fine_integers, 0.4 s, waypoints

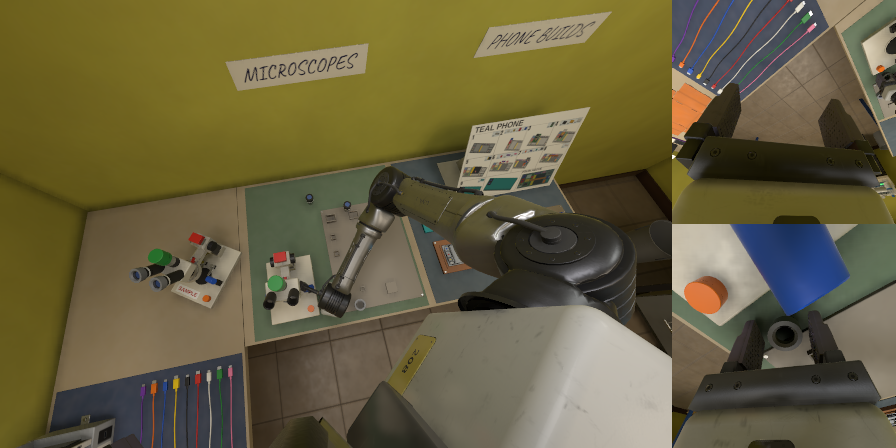R 250 -80 784, 12 -2 -99, 47 -88 7, 54. L 325 375 1142, 0 0 -100, 0 -100 0, 94. Base. Head -50 69. Camera 196 -43 1645, 23 -28 -93, -77 -64 0
24996,-7993,78430,29947,7501,1719,5377,32476,37501,114236,31412,0,-1,9400,0,0,0,-8725,11996

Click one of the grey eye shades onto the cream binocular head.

25014,-8011,78433,29948,7492,1717,27,32477,37501,114236,31412,-1,-1,9400,-2,2,0,-8713,11993
